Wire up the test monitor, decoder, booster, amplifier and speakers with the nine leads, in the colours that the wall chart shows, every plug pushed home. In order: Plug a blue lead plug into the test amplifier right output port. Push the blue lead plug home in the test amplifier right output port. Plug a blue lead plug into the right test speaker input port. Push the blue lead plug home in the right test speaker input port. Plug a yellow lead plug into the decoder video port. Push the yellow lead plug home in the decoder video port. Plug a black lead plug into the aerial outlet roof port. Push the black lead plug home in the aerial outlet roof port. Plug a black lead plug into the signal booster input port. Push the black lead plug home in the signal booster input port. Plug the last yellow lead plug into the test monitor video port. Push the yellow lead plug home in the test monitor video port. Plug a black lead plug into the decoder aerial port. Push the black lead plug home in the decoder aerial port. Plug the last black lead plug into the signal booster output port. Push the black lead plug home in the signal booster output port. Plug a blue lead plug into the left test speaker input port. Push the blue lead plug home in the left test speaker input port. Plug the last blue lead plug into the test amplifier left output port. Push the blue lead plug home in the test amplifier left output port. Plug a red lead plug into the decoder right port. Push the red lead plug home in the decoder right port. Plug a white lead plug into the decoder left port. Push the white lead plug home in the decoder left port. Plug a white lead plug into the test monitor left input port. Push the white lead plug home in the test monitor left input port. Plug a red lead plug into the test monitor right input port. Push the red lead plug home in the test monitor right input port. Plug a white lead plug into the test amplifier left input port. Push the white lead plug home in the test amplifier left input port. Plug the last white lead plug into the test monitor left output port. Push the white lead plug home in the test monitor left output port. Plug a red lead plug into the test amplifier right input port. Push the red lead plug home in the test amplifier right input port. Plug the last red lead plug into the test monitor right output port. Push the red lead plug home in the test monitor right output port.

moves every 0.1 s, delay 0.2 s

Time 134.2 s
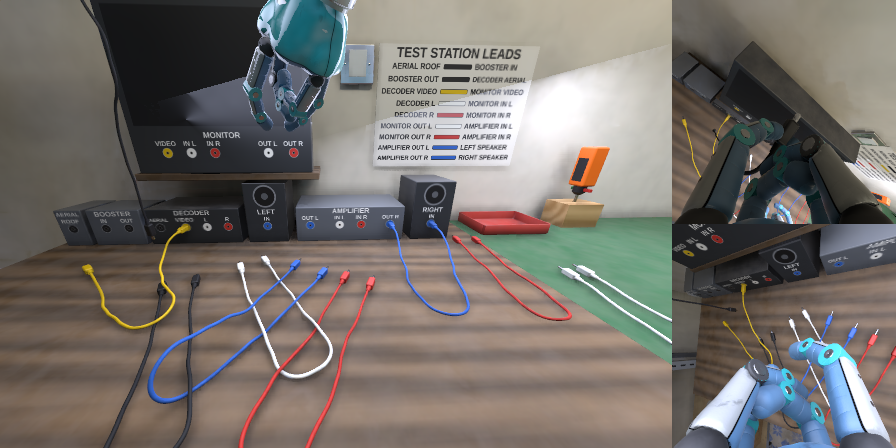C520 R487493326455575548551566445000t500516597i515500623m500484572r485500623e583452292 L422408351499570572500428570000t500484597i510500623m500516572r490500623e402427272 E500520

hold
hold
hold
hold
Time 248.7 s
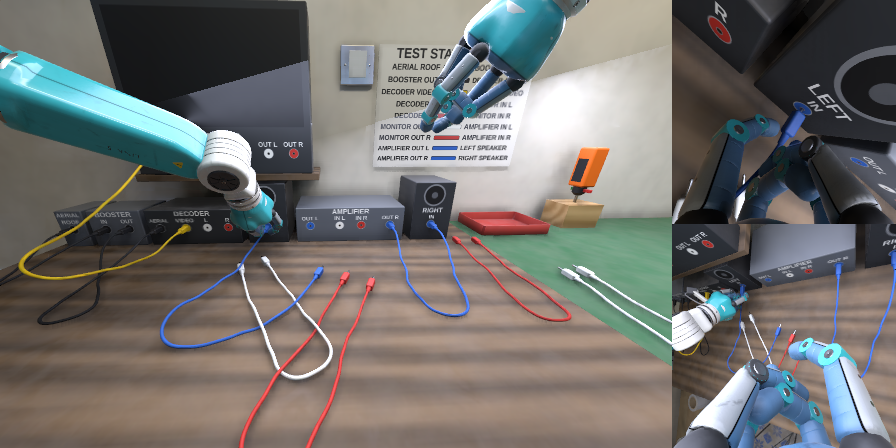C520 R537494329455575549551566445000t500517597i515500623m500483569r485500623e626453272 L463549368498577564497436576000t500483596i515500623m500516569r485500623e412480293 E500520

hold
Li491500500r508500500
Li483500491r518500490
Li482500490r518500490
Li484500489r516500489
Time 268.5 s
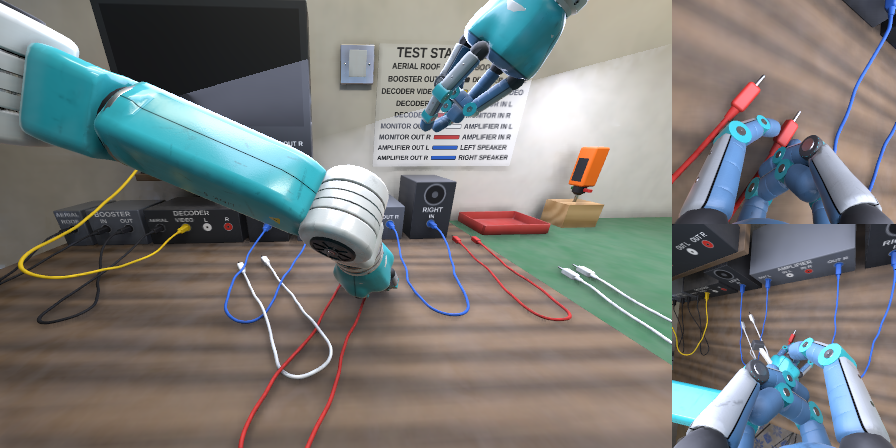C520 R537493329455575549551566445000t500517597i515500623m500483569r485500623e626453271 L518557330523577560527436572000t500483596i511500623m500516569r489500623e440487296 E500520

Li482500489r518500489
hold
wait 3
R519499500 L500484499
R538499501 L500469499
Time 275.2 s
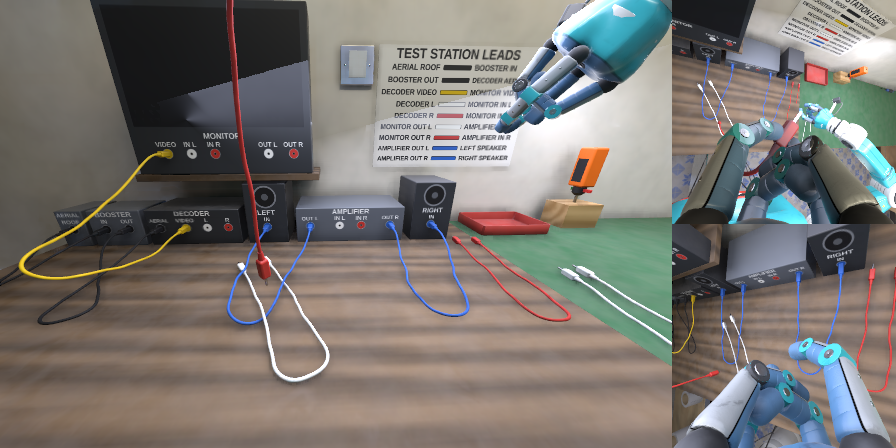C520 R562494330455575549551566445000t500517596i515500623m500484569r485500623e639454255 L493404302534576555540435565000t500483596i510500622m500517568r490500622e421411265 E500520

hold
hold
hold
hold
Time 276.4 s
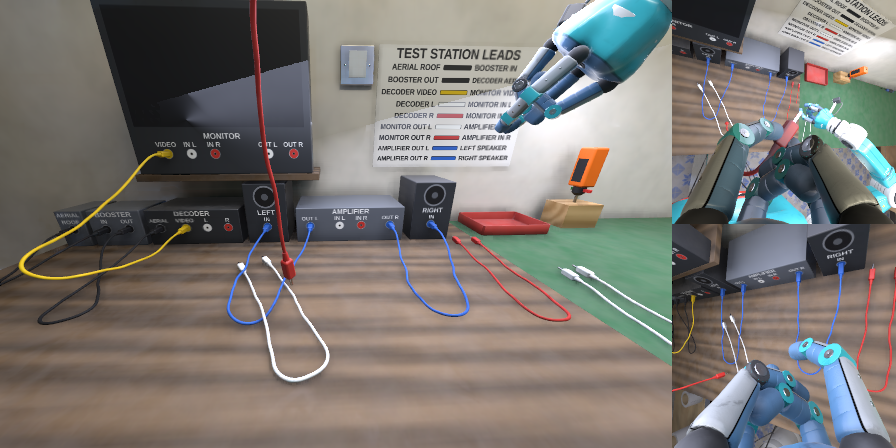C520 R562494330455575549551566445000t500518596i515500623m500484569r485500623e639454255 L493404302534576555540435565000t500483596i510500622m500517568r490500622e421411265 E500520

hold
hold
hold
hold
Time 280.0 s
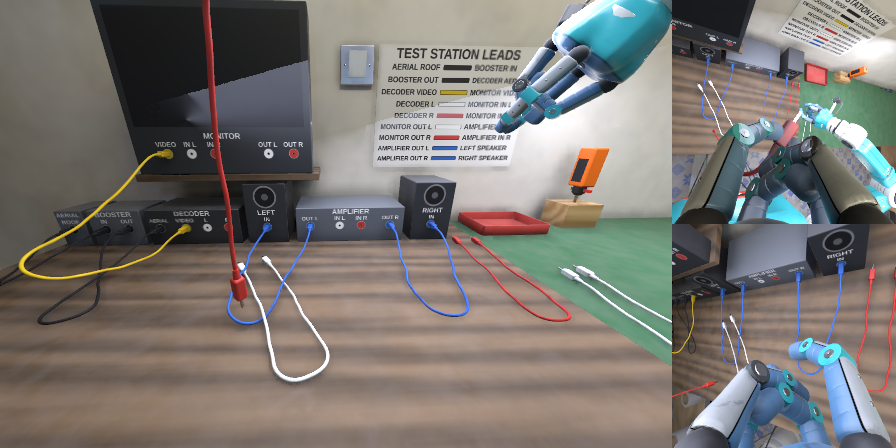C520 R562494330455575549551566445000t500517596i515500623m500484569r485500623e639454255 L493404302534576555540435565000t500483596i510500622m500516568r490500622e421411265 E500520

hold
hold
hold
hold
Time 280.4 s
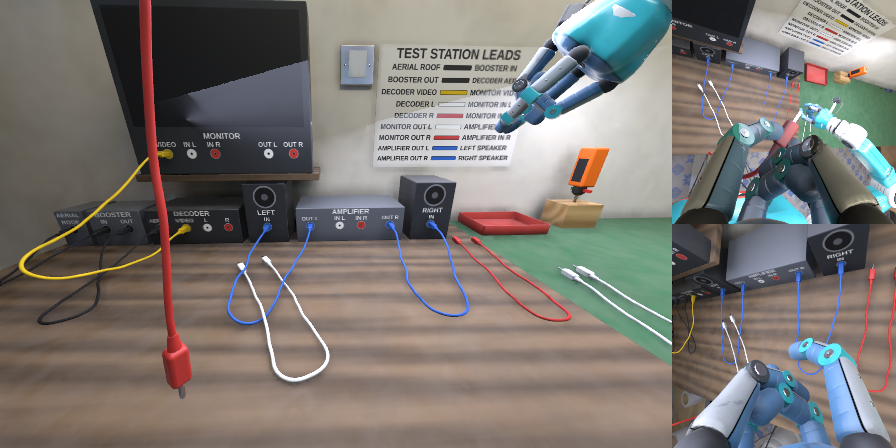C520 R562494330455575549551566445000t500518596i515500623m500484569r485500623e639454255 L493404302534576555540435565000t500483596i510500622m500517568r490500622e421411265 E500520

hold
hold
L493503502
L486508506
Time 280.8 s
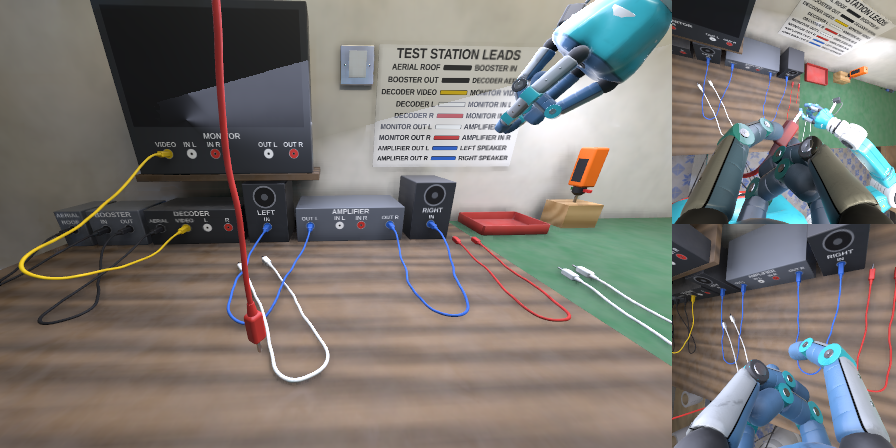C520 R562494330455575549551566445000t500517596i515500623m500484569r485500623e639454255 L493404302534576555540435565000t500483596i510500622m500516569r490500622e421411265 E500520

L483511508
L483511508
L484511506
L483511505
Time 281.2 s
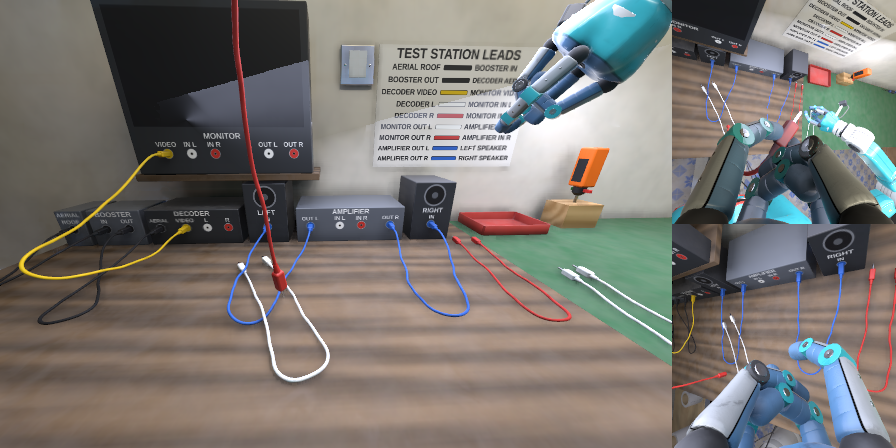C520 R562494330455575549551566445000t500517596i515500623m500484569r485500623e639454255 L486408305534576555540435565000t500483596i510500622m500517568r490500622e415414266 E500520

L482512505
L482514504499499500500
L476521502499497500500
L469528501500496500500
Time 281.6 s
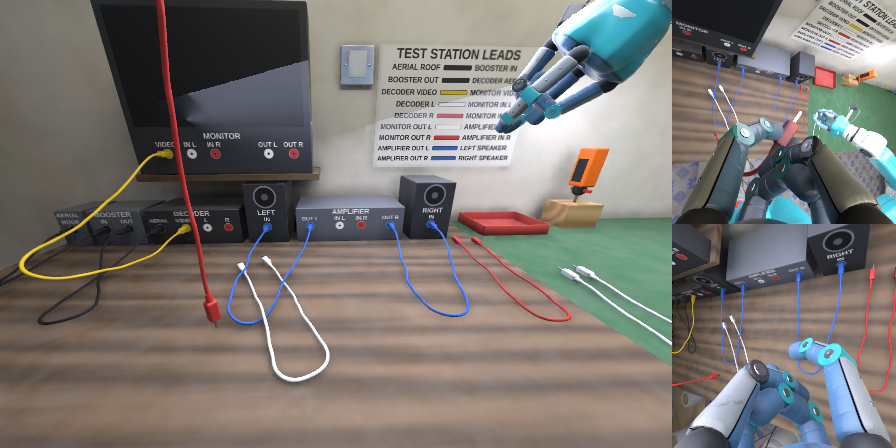C520 R562494330455575549551566445000t500518596i515500623m500484568r485500623e639454255 L479414308534577555540436565000t500483596i510500622m500516569r490500622e406419267 E500520

L465533499500495500500
L464536498500494500500e461521485
L465537497500494500500e462521481
L465537497500494500500
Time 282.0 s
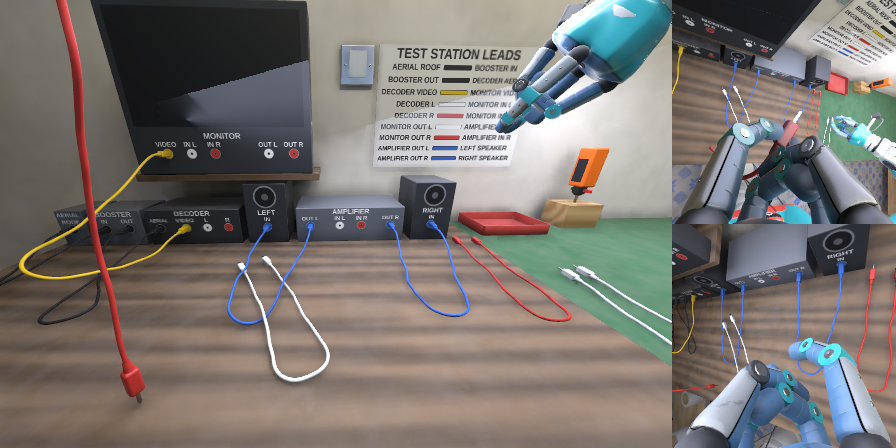C520 R562494330455575548551566445000t500517596i515500623m500484569r485500623e639454255 L465428308530576557535435568000t500483596i510500622m500516568r490500622e391427263 E500520

L464536497500495500500
L465536498499495501500
L469539500499494501500
L474542503500494500500
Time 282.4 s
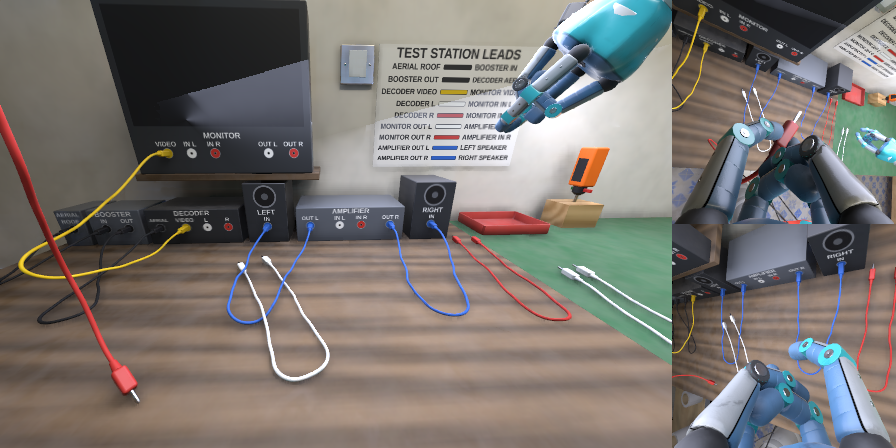C520 R562493330455575549551566445000t500518596i515500623m500484569r485500623e639454255 L449445308525576559529436571000t500483596i510500622m500517568r490500622e376437254 E500520

L482544508500494500500
L490546513500494500500
L496547517500495500500e496512502
L498547517500495500500e498511506
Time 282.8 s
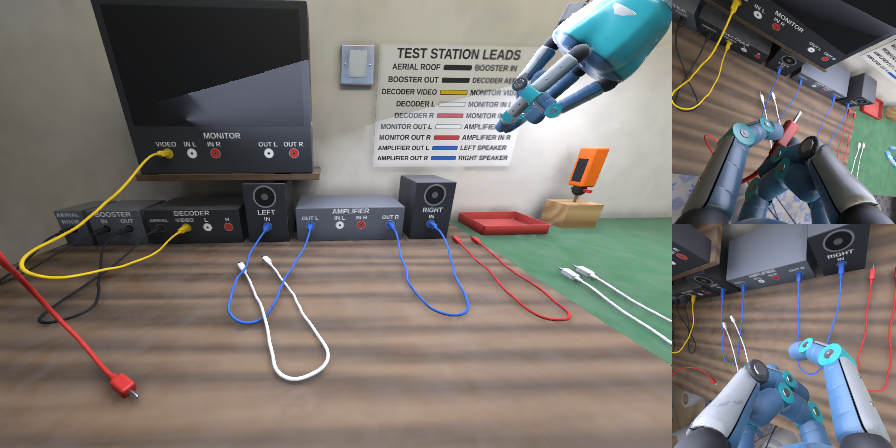C519 R562493330455575549551566445000t500517596i515500623m500484569r485500623e639454255 L441464311519577561522436573000t500483596i510500622m500516569r490500622e369444248 E500520

L498547517500494500500
L498548517500494500500
R500499499 L498548517500494500500
L499547518500494500500
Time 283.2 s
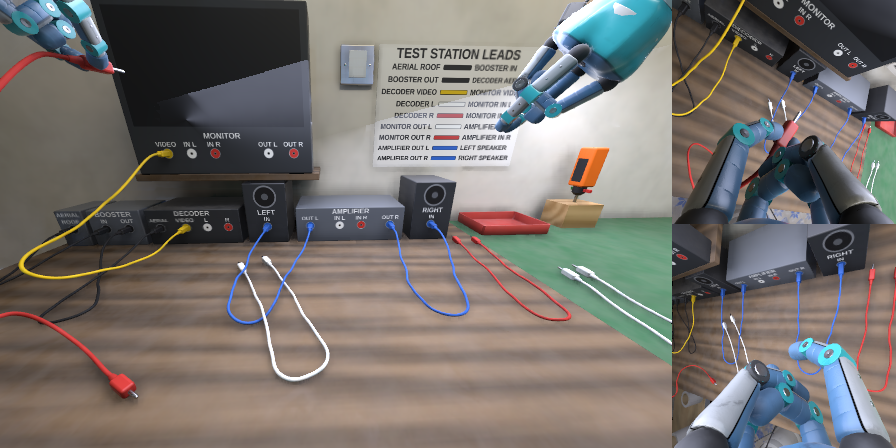C519 R562493330455575549551566445000t500517596i515500623m500484569r485500623e639454255 L440486319514577563516436575000t500483596i510500622m500517568r490500622e369450253 E500520

L500546519500494500500
L501545521500494500500e508522522
L503544523500494500500e511523524
L505543526501494500500e513525525
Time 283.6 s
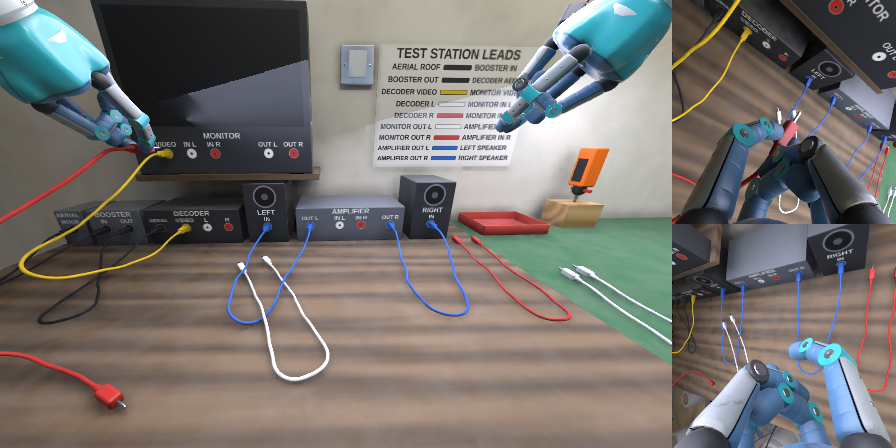C520 R562493330455575549551566445000t500518596i515500623m500484568r485500623e639454255 L440506328508577563510436576000t500483596i510500622m500516569r490500622e371460261 E500520

L506542527501495500500e516527525
L506542527500495500500e517527524
L504540529500494500500
L502538532500494500500
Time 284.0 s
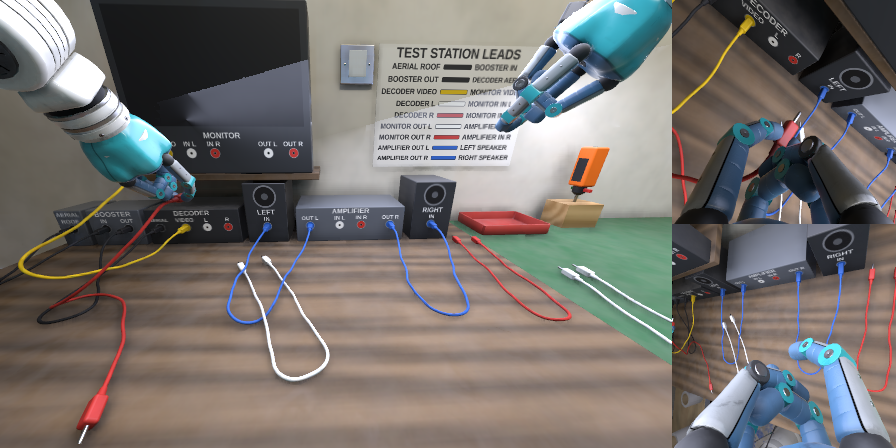C520 R562493330455575549551566445000t500517596i515500623m500484569r485500623e639454255 L442525340503577564503436577000t500483596i510500622m500516568r490500622e378471272 E500520

L497532536501496500500
L492527538501498500500
L491522534
L494518527
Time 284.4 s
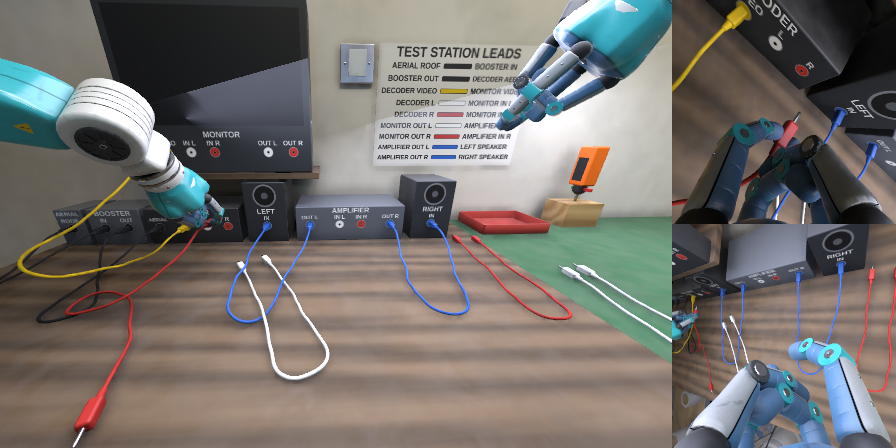C520 R562493330455575549551566445000t500518596i515500623m500484569r485500623e639454255 L441540355499577564498436577000t500483596i510500622m500517568r490500622e386481279 E500520

L497514519e512507508
L499510513
L500503507
L500501501
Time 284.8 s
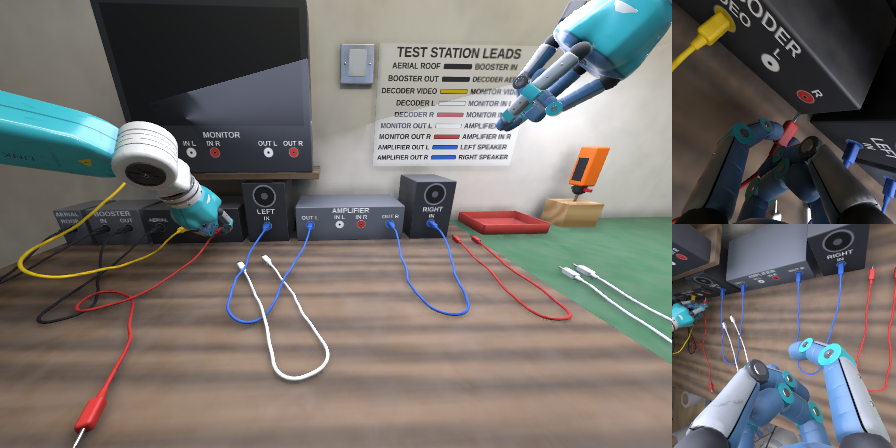C520 R562493330455575549551566445000t500517596i515500623m500484569r485500623e639454255 L439547365499577564498436577000t500483596i510500622m500516569r490500622e391485282 E500520

hold
hold
L500498501500499500500
L499498503500498500500
L500498504499498500500
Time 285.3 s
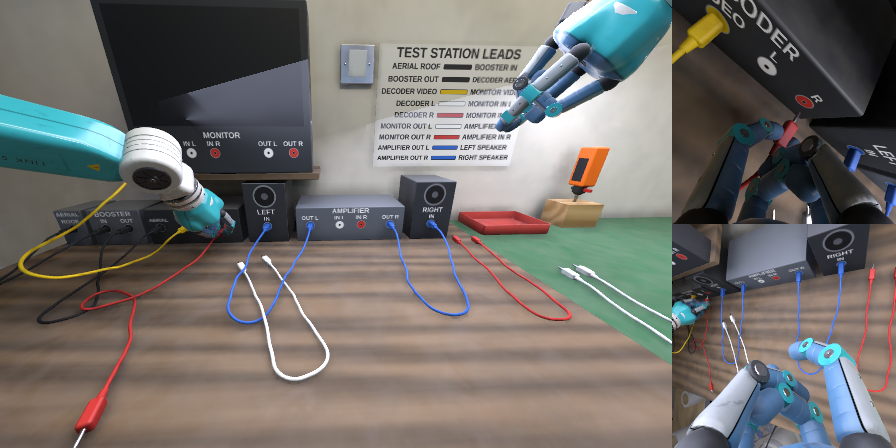C520 R562493330455575549551566445000t500518596i515500623m500484569r485500623e639454255 L439548366499577564498436577000t500483596i510500622m500517568r490500622e391485283 E500520

L500499504499498500500
L500499504
L500499504
L499498505
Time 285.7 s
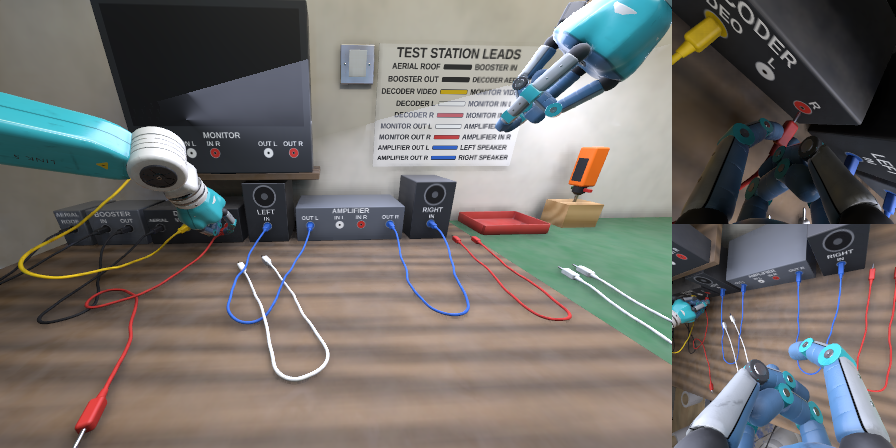C520 R562493330455575549551566445000t500518596i515500623m500484568r485500623e639454255 L439548368497577563496437577000t500483596i510500622m500516569r490500622e393486284 E500520

L500498504
L500498504
L500498506
L500498508
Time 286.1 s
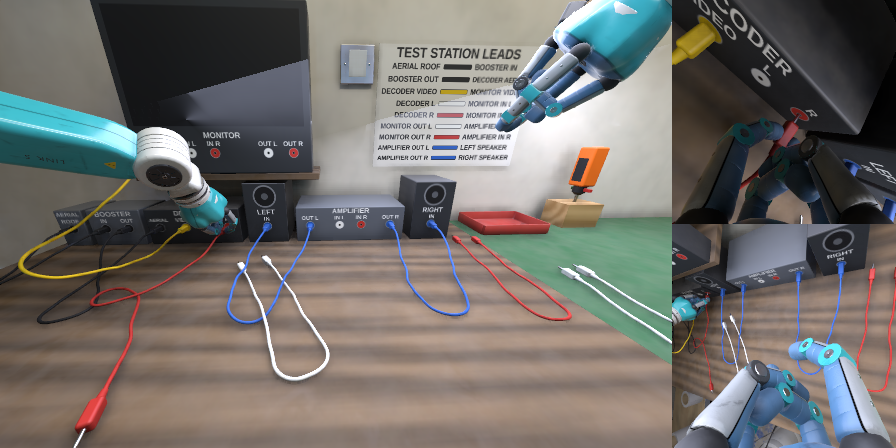C519 R562493330455575549551566445000t500517596i515500623m500484569r485500623e639454255 L439548370497578563496437577000t500483596i510500622m500516568r490500622e394486285 E500520

L500499508
hold
L499498504
L499498502
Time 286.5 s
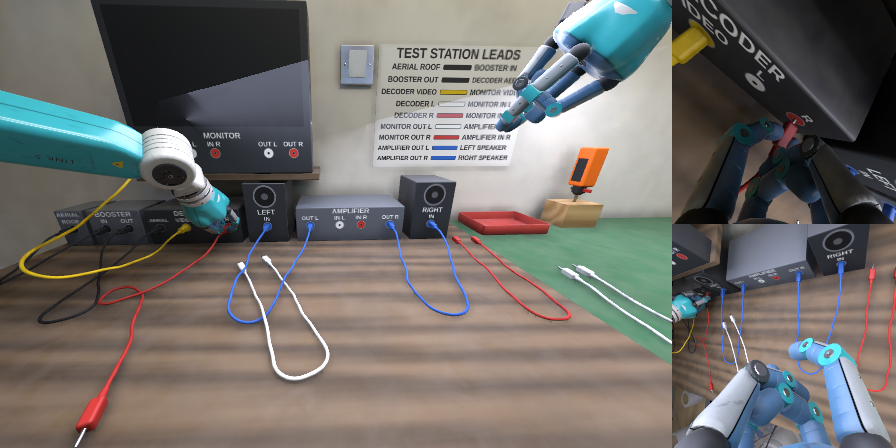C519 R562493330455575549551566445000t500518596i515500623m500484568r485500623e639454255 L439548372497578563496437578000t500483596i510500622m500517568r490500622e395486286 E500520

L499498500
hold
hold
hold
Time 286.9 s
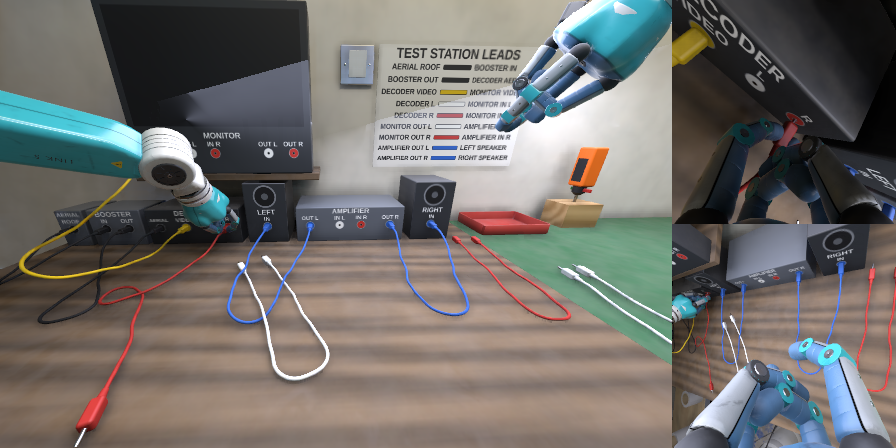C520 R562493330455575549551566445000t500517596i515500623m500484569r485500623e639454255 L439548371497577563496437577000t500483596i510500622m500516569r490500622e395486285 E500520

Li508500500r492500500
Li509500500r491500500
Li509500499r491500499
Li505500500m500500509r494500500
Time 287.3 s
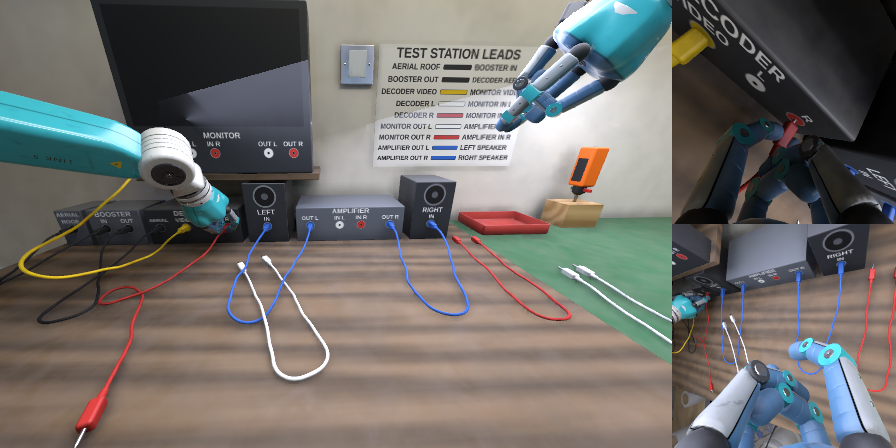C520 R562493330455575549551566445000t500518596i515500623m500484569r485500623e639454255 L439548371497577563496437577000t500483596i512500622m500517568r488500622e395486285 E500520

Li500500501r500500501
Li497500502r503500502
hold
hold
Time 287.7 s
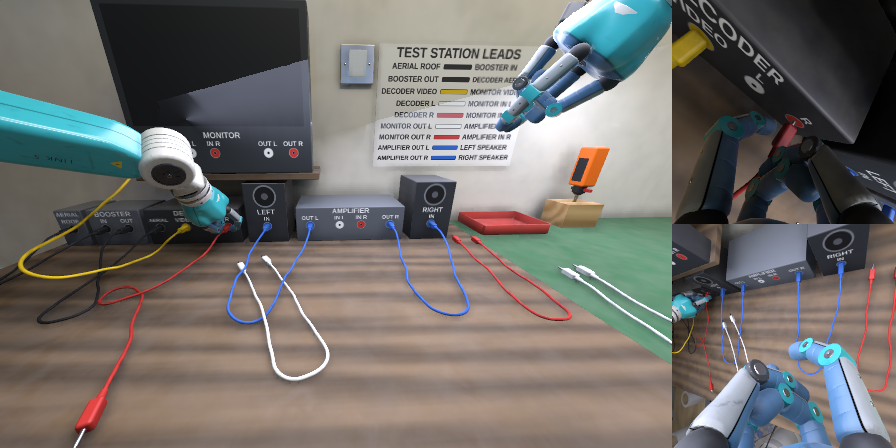C520 R562493330455575549551566445000t500518596i515500623m500484568r485500623e639454255 L439548371497577563496437577000t500483596i518500622m500516569r482500622e395486285 E500520

hold
L500499493i499500500
L501500488501500500500
L500501488
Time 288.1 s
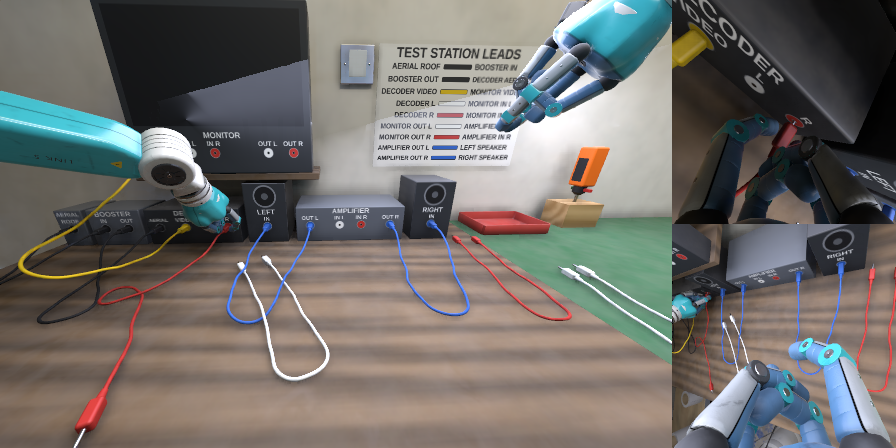C520 R562493330455575549551566445000t500517596i515500623m500484569r485500623e639454255 L439548371497577563496437577000t500483596i516500623m500516568r485500623e394486285 E500520

L500501490501500500500
L500500495
hold
hold
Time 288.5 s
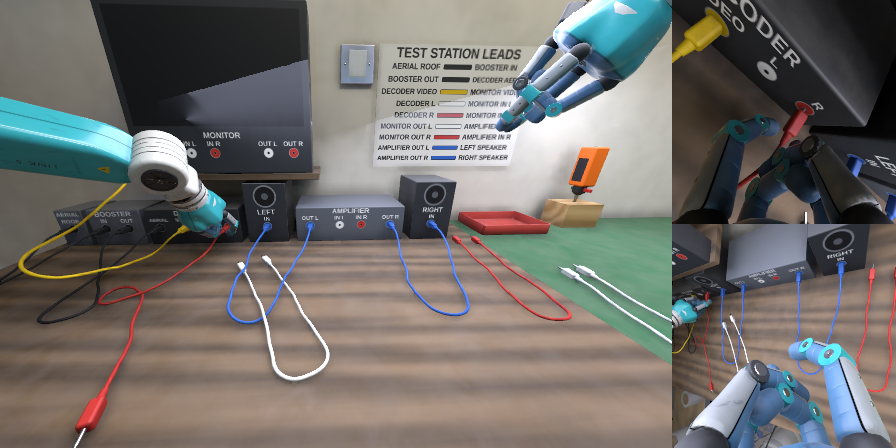C520 R562493330455575549551566445000t500518596i515500623m500484568r485500623e639454255 L439549367497577564496436576000t500483596i515500623m500516568r485500623e392487283 E500520

hold
Li485500494r515500494
Li482500490r518500490
Li483500489r518500489
Li483500488r517500488
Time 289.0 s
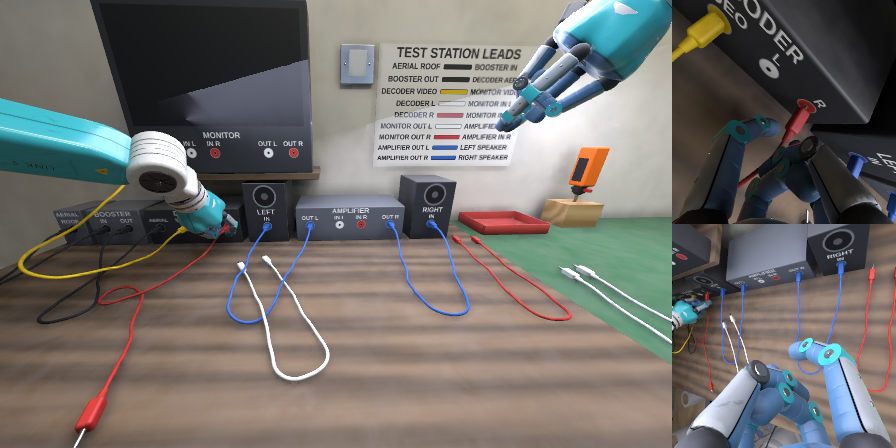C520 R562493330455575549551566445000t500517596i515500623m500484569r485500623e639454255 L439549367497577564496436576000t500483596i509500621m500516568r491500621e392487283 E500520

Li483500488r517500488
hold
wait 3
L500499501
L500499504
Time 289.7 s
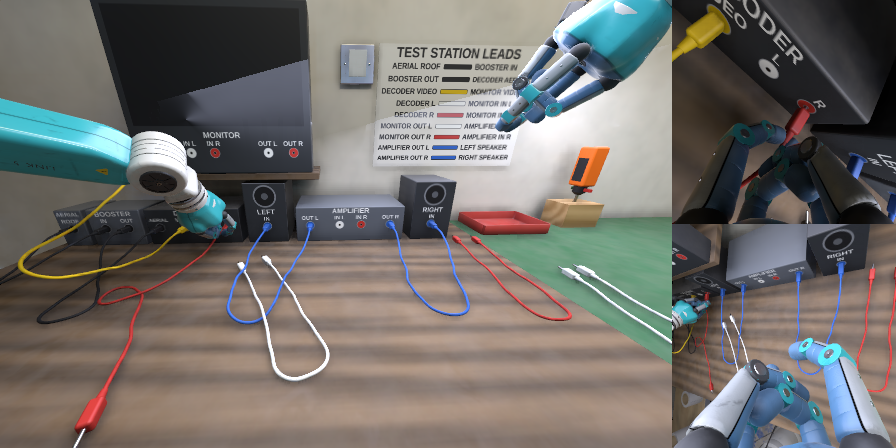C520 R562493330455575549551566445000t500518596i515500623m500484568r485500623e639454255 L439549367497577564496436576000t500483596i507500620m500516569r493500620e392487283 E500520

L499499506
L499498508
L498497510
L498496513
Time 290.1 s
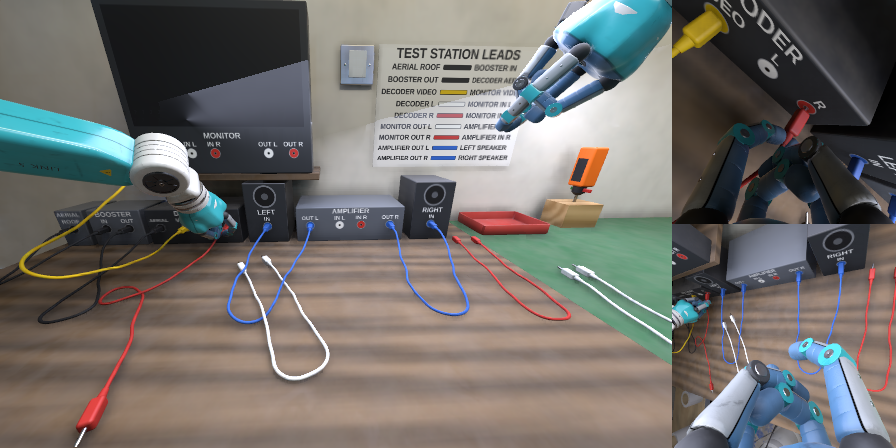C519 R562493330455575549551566445000t500517596i515500623m500484569r485500623e639454255 L439549368497577564496436577000t500483596i507500619m500516568r493500619e393487284 E500520

L499497513
L498495514
hold
L498495513
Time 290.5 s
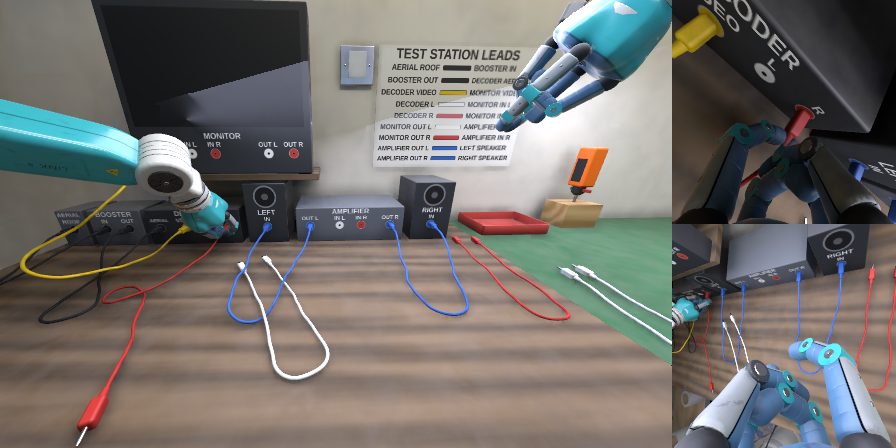C519 R562493330455575549551566445000t500518596i515500623m500484568r485500623e639454256 L439550370497577563496437577000t500483596i507500618m500516569r493500619e395488285 E500520

L499496507
L499497501
L499498500
hold
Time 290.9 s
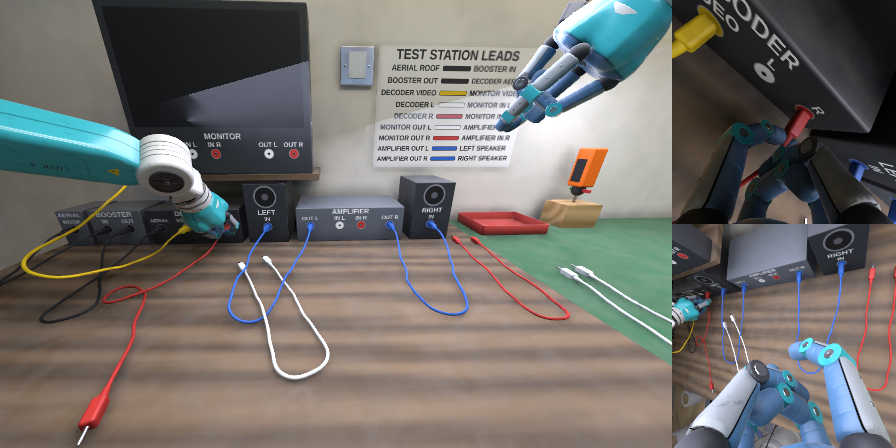C519 R562493330455575549551566445000t500517596i515500623m500484569r485500623e639454255 L439550369497577564496436577000t500483596i507500618m500516569r493500619e394488284 E500520

hold
L500498501
Li498500498r502500498
Li509500499r491500499
hold
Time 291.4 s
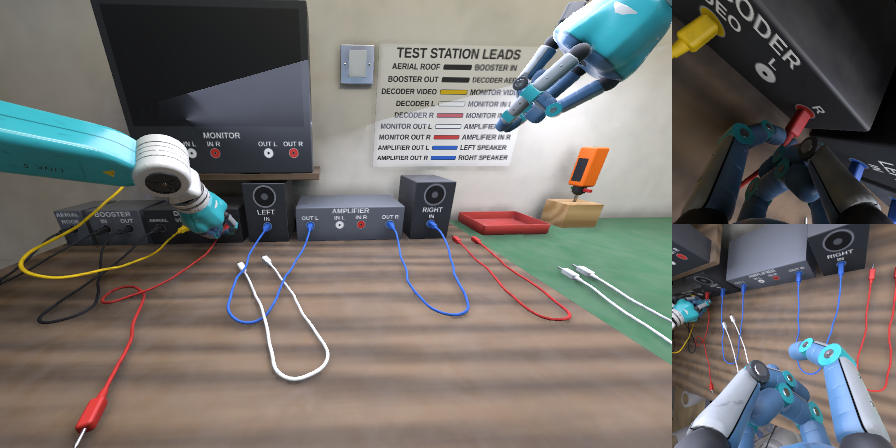C520 R562493330455575549551566445000t500518596i515500623m500484568r485500623e639454255 L439550369497577564496436577000t500483596i507500619m500516569r493500619e393488284 E500520

Li509500499r491500499
Li507500503r493500503
Li501500504r499500504
Li497500502r503500502
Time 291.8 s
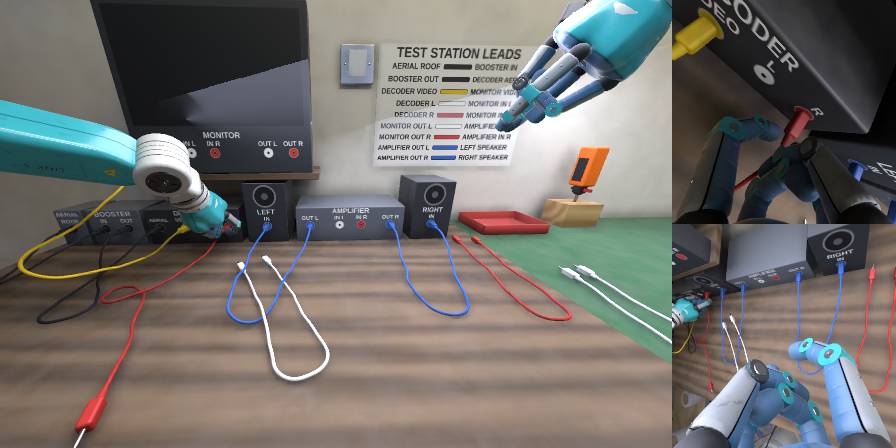C520 R562493330455575549551566445000t500517596i515500623m500484568r485500623e639454255 L439549369497577564496436576000t500483596i516500617m500516569r484500618e394488284 E500520

Li497500502r503500502
Li499500502r502500502
Li500500502
hold
